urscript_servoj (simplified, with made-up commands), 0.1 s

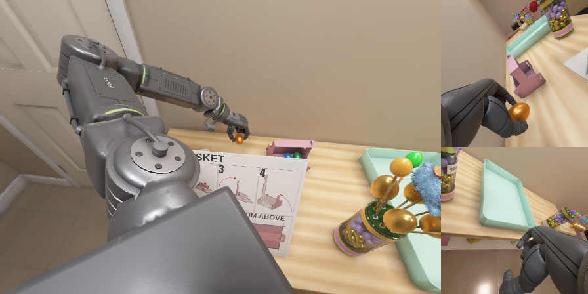R joints 91 67 -108 114 62 -49 42, 497 -260 151, -10 -3 -99, 96 28 -10, 28, tips 13 11 91, 13 68 92, 5 36 62, -9 33 56, -18 33 50. L joints 67 103 -102 107 131 -20 -57, 374 462 108, 10 -8 -99, -91 39 -12, 16, tips 13 -18 104, 13 -58 105, 6 -37 54, -9 -35 49, -18 -34 44. Torso joints 727. Base. Head 62 50. Camera 88 69 633, 30 57 -77, 88 -47 0
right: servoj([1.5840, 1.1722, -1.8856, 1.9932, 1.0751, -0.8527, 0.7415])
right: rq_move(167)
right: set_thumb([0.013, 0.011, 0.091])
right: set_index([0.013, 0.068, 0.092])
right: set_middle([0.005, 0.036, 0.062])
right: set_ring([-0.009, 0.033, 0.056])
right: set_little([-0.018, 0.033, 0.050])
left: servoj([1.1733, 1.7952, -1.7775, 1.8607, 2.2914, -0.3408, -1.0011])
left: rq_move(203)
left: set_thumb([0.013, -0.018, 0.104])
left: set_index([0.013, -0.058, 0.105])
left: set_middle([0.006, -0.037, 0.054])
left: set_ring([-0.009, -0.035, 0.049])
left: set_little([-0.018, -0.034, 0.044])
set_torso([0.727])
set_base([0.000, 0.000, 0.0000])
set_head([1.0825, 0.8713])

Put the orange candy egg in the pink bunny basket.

right: rq_move(165)
right: set_index([0.013, 0.067, 0.092])
right: set_ring([-0.008, 0.034, 0.056])
left: servoj([1.1462, 1.6353, -1.6735, 1.7777, 2.1767, -0.3376, -0.8385])
left: rq_move(251)
left: set_thumb([0.013, -0.027, 0.102])
left: set_index([0.014, -0.051, 0.104])
set_base([0.000, 0.000, -0.0002])
set_head([1.0812, 0.8713])
